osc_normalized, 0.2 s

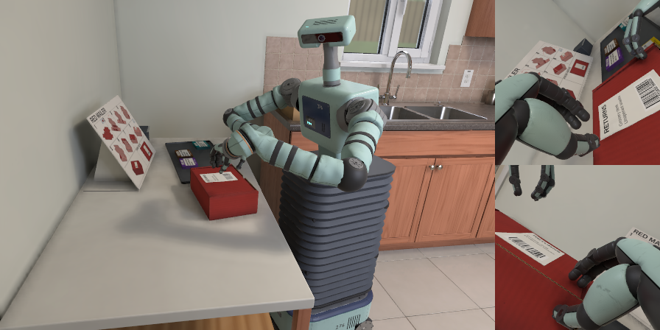R 451 -20 877, 51 36 -78, 83 4 56, 32, tips 13 18 104, 18 62 105, 4 63 105. L 555 134 946, 9 -33 -94, -24 91 -34, 16, tips 13 -25 105, 17 -53 106, 4 -54 106. Base. Camera 891 1115 1359, -38 -85 -36, -92 39 5

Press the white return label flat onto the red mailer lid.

[-0.001, 0.001, -0.009, 0.008, -0.008, 0.008, 0.19, 0.000, -0.017, 0.001, -0.001, 0.001, 0.006, 0.000, 0.000, 0.000, 0.105, -0.199, -0.106, -0.007, 0.001, 0.021, 0.80, 0.000, -0.023, -0.006, 0.000, 0.015, -0.006, 0.000, 0.007, -0.003, 0.000, 0.000, 0.000]
